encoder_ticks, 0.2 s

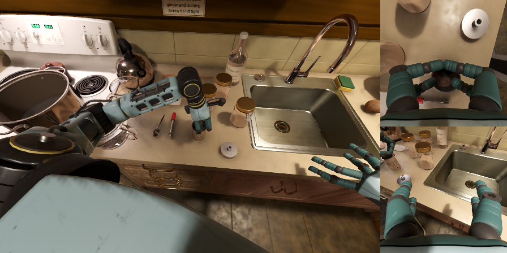R joints -35 57 27 126 99 -43 47, 450 -270 163, 63 62 -47, 71 -71 0, 112, tips 19 -66 131, 19 66 131, -19 66 131, -19 -66 131. L joints 37 42 -45 114 60 -90 79, 449 127 79, 13 -26 -96, -90 -44 0, 0, tips 19 6 108, 19 -7 108, -19 -20 108, -19 21 108. Torso joints 805. Base. Head 27 56. Camera 116 31 577, 49 25 -83, 45 -89 0
1649,2701,2352,3480,3170,1564,2585,112,19,-66,131,19,66,131,-19,66,131,-19,-66,131,2466,2522,1542,3350,2731,1020,2944,0,19,6,108,19,-7,108,-19,-20,108,-19,21,108,805,0,0,2048,2352,2689

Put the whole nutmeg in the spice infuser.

1649,2701,2352,3480,3170,1564,2585,112,19,-66,131,19,66,131,-19,66,131,-19,-66,131,2458,2522,1537,3346,2723,1031,2939,8,19,15,109,19,-15,109,-19,-22,108,-19,22,109,805,0,0,2048,2352,2689
